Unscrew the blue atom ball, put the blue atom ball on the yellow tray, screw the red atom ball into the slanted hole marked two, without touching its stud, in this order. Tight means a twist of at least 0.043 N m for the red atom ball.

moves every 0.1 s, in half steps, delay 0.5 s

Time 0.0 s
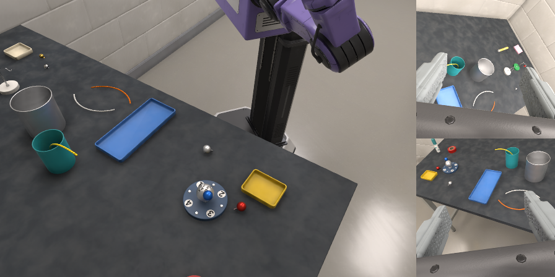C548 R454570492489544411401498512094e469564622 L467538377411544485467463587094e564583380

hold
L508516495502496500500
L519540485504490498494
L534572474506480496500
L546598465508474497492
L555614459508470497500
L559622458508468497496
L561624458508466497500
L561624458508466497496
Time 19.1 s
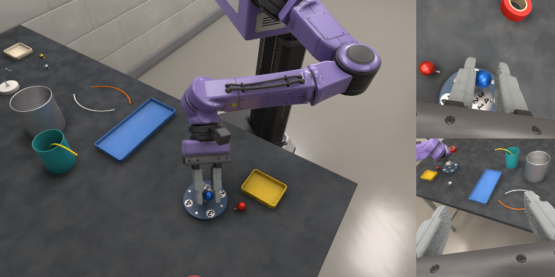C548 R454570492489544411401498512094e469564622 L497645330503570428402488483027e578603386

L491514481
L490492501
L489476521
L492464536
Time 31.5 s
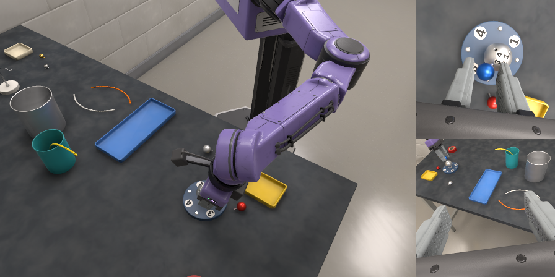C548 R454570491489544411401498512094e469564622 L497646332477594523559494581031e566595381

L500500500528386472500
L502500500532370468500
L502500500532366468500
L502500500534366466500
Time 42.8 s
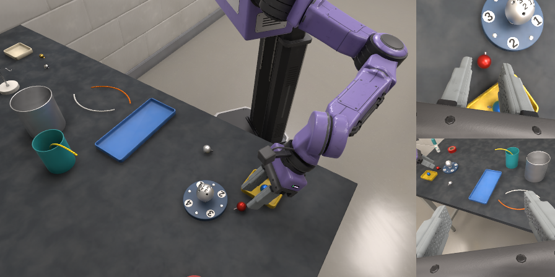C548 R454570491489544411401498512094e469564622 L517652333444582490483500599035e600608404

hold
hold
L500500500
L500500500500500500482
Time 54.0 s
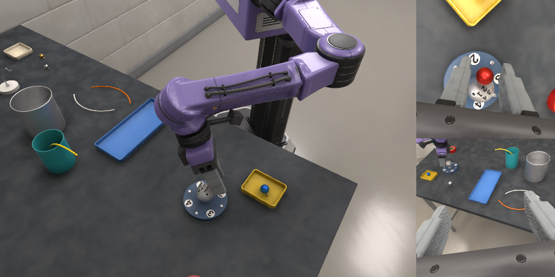C548 R454570491489544411401498512094e469564622 L503646339543588480504476403032e555588379

L502498500
hold
L500500500500500500500
hold
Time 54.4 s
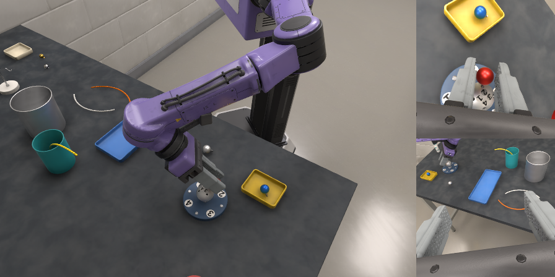C548 R454570491489544411401498512094e469564622 L503645340571569486504476403027e537582379

hold
hold
L500496496
L502498492
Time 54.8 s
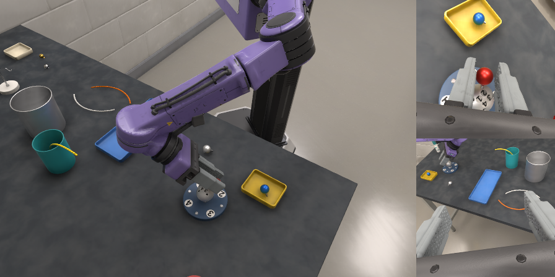C548 R454570491489544411401498512094e469564622 L504644340573567486504476403027e536581380

L513508491
L525522492
L537532490
L541536491
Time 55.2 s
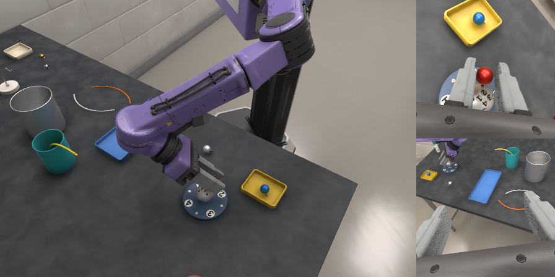C548 R454570491489544411401498512094e469564622 L503645340573567487504476403027e536581380

L532530500
L517518509
L495498516
L475480516
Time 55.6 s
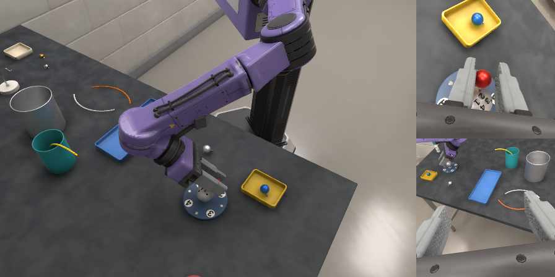C548 R454570492489544411401498512094e469564622 L506647339573567487504476403028e538583379

L461468514
L459462511
L470468502
L487480489
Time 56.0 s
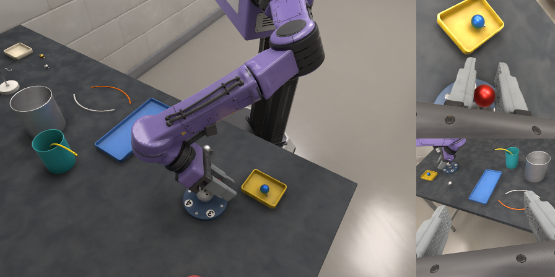C548 R454570491489544411401498512094e469564622 L510650339573567487504476403028e541584379

L509502485
L525520484
L535534488
L539536490
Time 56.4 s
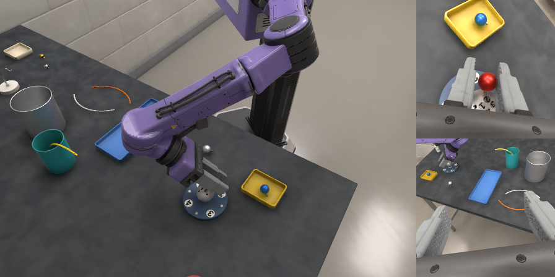C548 R454570491489544411401498512094e469564622 L504645340573567486504476403027e537582380

L530530500
L517518509
L495498516
L475480516
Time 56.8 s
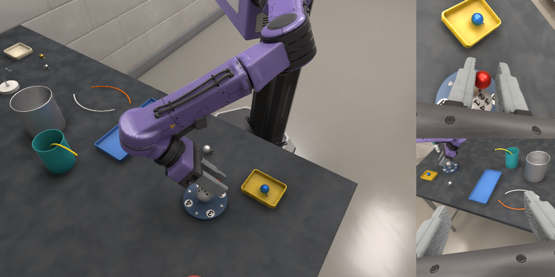C548 R454570492489544411401498512094e469564622 L506647339573567487504476403028e538583379

L461466514
L459462511
L470468502
L487480491
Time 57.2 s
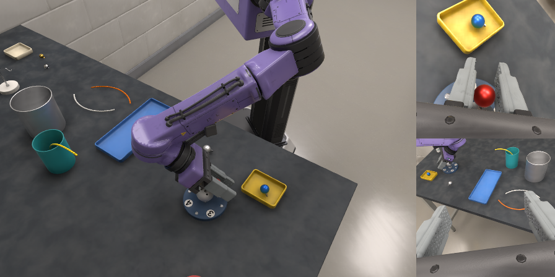C548 R454570491489544411401498512094e469564622 L510651339573567487504476403028e541584379

L507502484
L525520484
L535534488
L539536490
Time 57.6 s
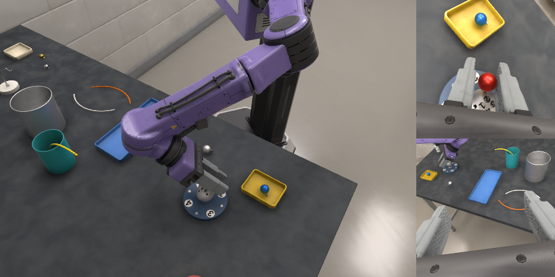C548 R454570492489544411401498512094e469564622 L504645340573567487504476403027e537582380

L530528500
L517518509
L495498516
L475480516
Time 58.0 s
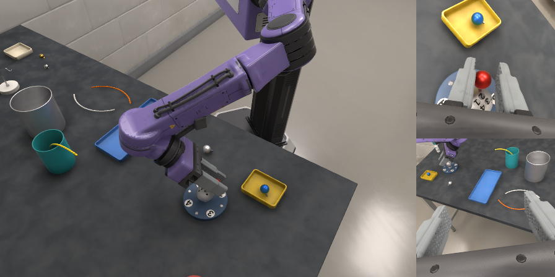C548 R454570492489544411401498512094e469564622 L507648339573567487504476403028e538583379

L461466514
L459462511
L470468502
L485480491
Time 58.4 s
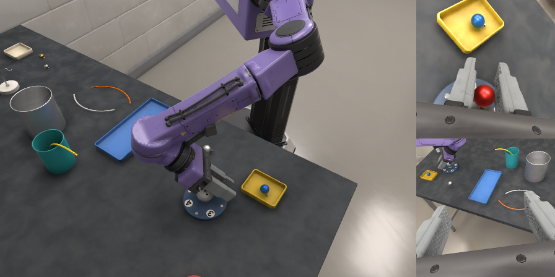C548 R454570491489544411401498512094e469564622 L510651339573567487504476403028e541584379

L507502484
L525520484
L537534488
L539536490
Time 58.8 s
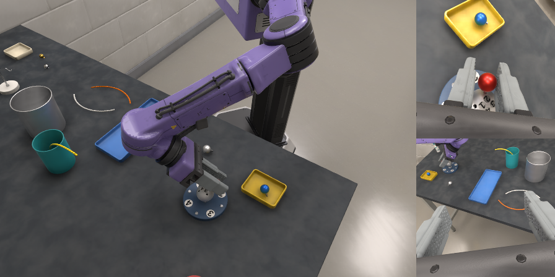C548 R454570492489544411401498512094e469564622 L504645340573567487504476403027e536582380

L530530500
L517518509
L495498516
L475480516
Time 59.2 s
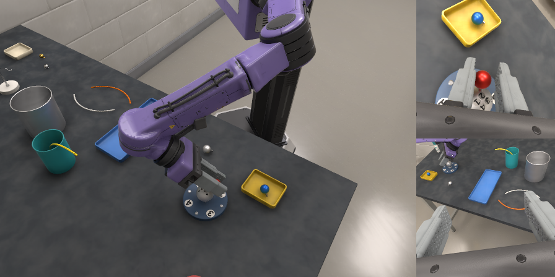C548 R454570492489544411401498512094e469564622 L507648339573567487504476403028e538583379

L461466514
L459462511
L470468502
L487480491
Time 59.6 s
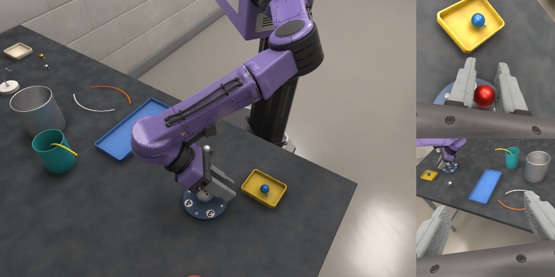C548 R454570491489544411401498512094e469564622 L510651339573567487504476403028e541584379

L507502484
L525520484
L535532488
L539536490
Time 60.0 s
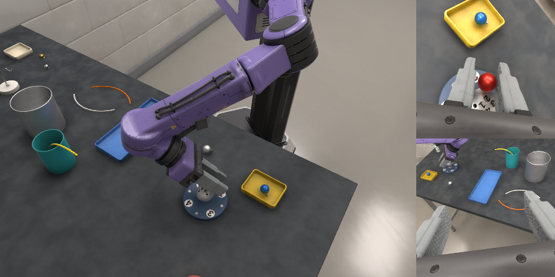C548 R454570492489544411401498512094e469564622 L504645340573567487504476403027e536582380

L530530500
L517520509
L495498516
L475480516
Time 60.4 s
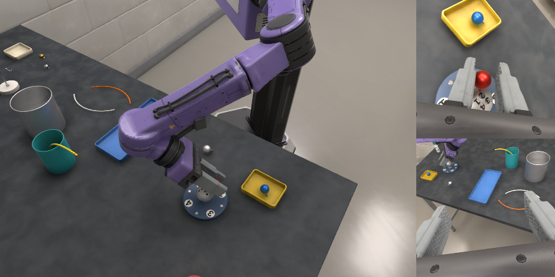C548 R454570492489544411401498512094e469564622 L506647338573567487504476403028e537583379

L461466514
L459462511
L470468502
L487480491
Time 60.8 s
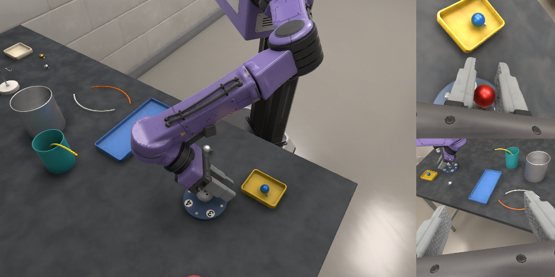C548 R454570491489544411401498512094e469564622 L509651339573567486504476403028e541585379

L507502484
L525520484
L537534488
L539536490
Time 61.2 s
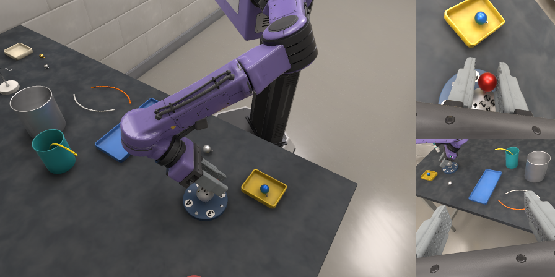C548 R454570492489544411401498512094e469564622 L503645340573567487504476403027e536582380

L530530500
L517518509
L495498516
L475480516
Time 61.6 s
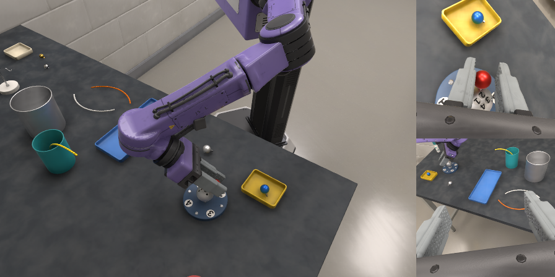C548 R454570492489544411401498512094e469564622 L506647338573567487504476403028e537583379

L461466514
L459462513
L470470506
L484480499
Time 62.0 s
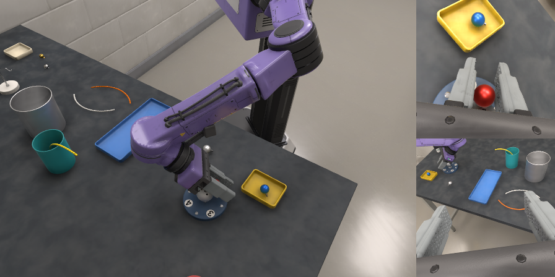C548 R454570491489544411401498512094e469564622 L509651339573567486504476403028e541585379

hold
L498496496
hold
hold
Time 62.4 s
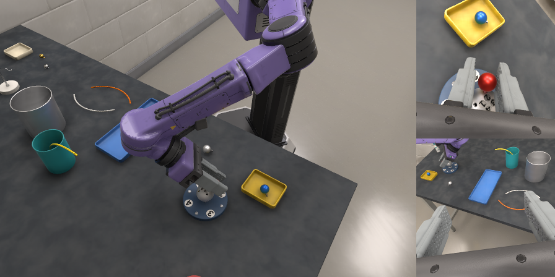C548 R454570491489544411401498512094e469564622 L504646340573567486504476403028e536582380

hold
hold
L500500496
L503500490
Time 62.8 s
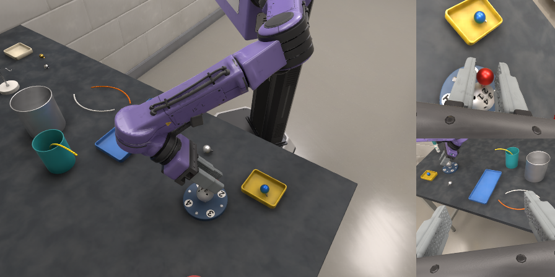C548 R454570492489544411401498512094e469564622 L503645340573567487504476403027e535581380

L515510489
L527522490
L539534490
L541536491
L532530500
L517518509
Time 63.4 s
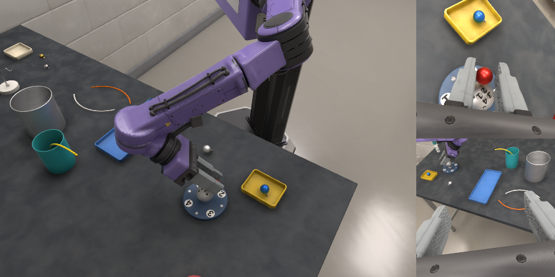C548 R454570492489544411401498512094e469564622 L503645339573567487504476403028e535582380

L495498514
L475480514
L461468514
L459464511
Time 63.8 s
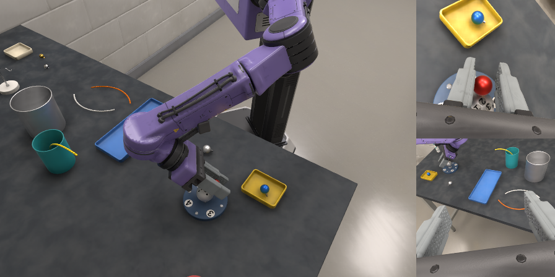C548 R454570492489544411401498512094e469564622 L508650338573567487504476403028e539584379

L470470502
L487480489
L507500484
L525520486
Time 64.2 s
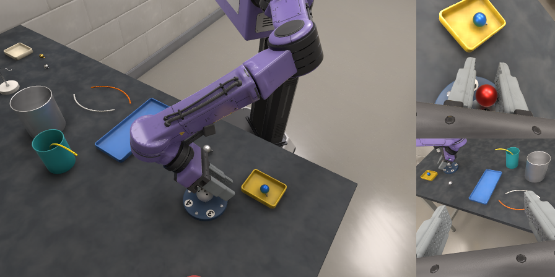C548 R454570491489544411401498512094e469564622 L507649339573567487504476403028e538583379

L537534488
L541536491
L530530500
L517518509
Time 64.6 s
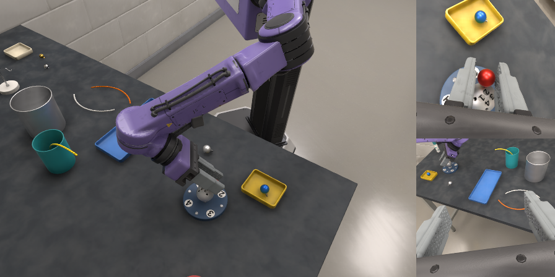C548 R454570492489544411401498512094e469564622 L503645339573567487504476403027e535582380

L495498514
L475480516
L461468514
L459462511
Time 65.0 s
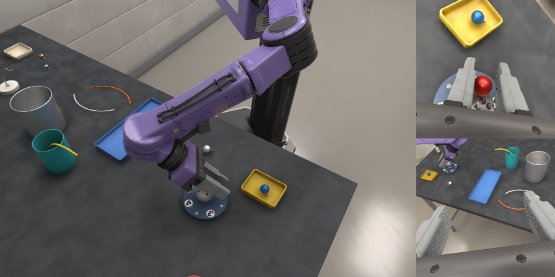C548 R454570492489544411401498512094e469564622 L508650338573567487504476403028e539584379

L470470502
L487480489
L507502484
L525520484
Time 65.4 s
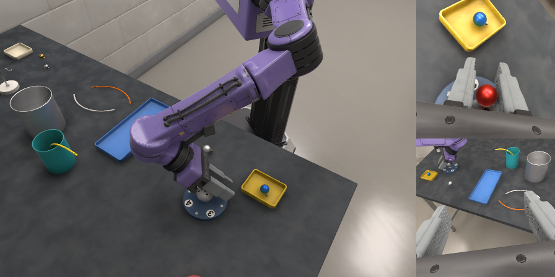C548 R454570491489544411401498512094e469564622 L507649339573567487504476403028e538583379

L537534488
L541536491
L530530500
L517518509
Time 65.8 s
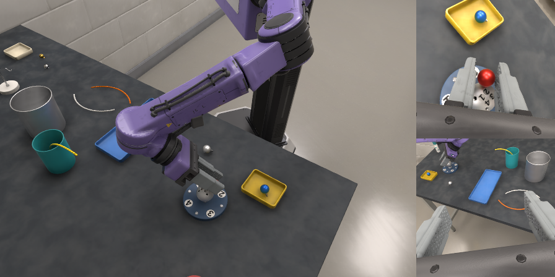C548 R454570492489544411401498512094e469564622 L503645339573567486504476403027e535582380

L495498514
L475480516
L461466514
L459462511
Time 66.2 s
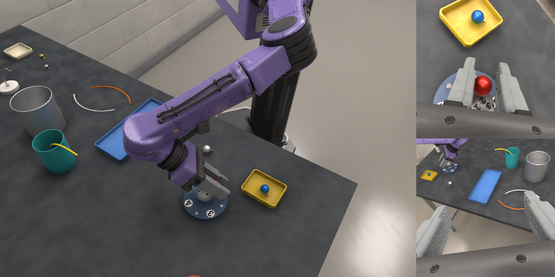C548 R454570492489544411401498512094e469564622 L508651338573567487504476403027e539584379

L470468502
L487480489
L507502484
L525520484
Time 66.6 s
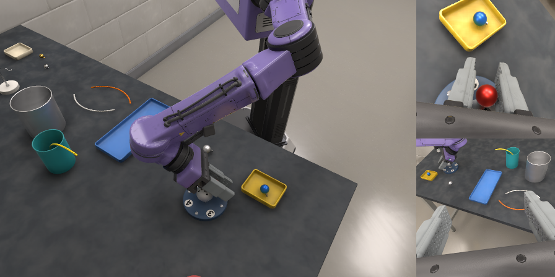C548 R454570491489544411401498512094e469564622 L507650339573567487504476403028e538583379

L537534488
L539536490
L530530500
L517518509
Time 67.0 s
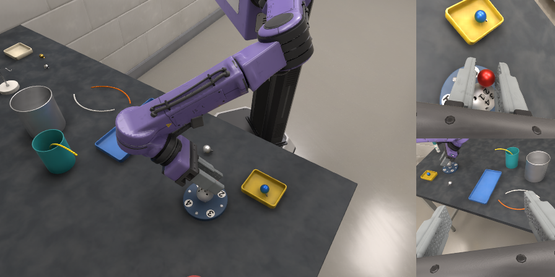C548 R454570492489544411401498512094e469564622 L503645339573567486504476403027e535582380

L495498514
L475480516
L461466514
L459462511
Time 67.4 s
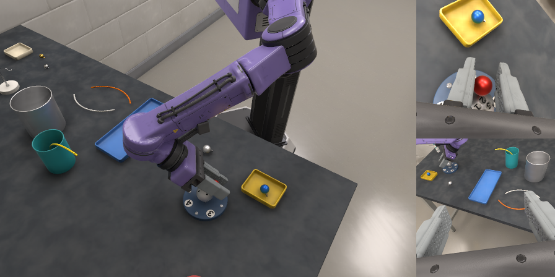C548 R454570492489544411401498512094e469564622 L508651338573567487504476403027e539584379

L470468502
L487480489
L507502484
L525522484
